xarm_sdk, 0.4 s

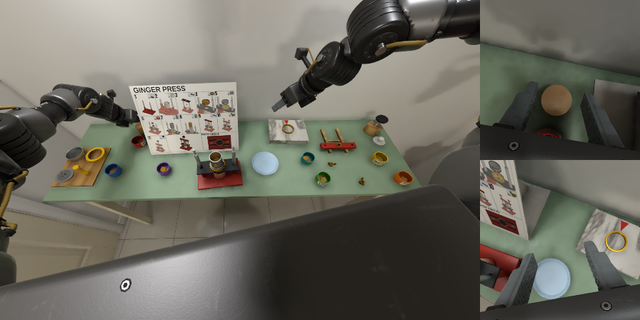R 530 -256 278, 48 22 -85, 42 -91 0, 59. L 777 354 81, 50 -10 -86, -20 -98 0, 54. Base. Camera 118 -14 648, 51 -11 -85, -21 -98 0
right.set_servo_cartesian([530.0, -255.6, 277.5, -179.8, -31.9, 24.7])
right.set_gripper_position(452)
left.set_servo_cartesian([777.2, 354.4, 81.0, -180.0, -30.8, -11.8])
left.set_gripper_position(413)
base.move(0.0, 0.0, 0.0)

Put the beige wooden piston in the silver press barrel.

right.set_servo_cartesian([529.4, -256.0, 277.7, -179.8, -32.0, 24.7])
left.set_servo_cartesian([776.9, 355.0, 54.3, -179.8, -31.0, -11.8])
base.move(-0.2, 0.0, 0.0)
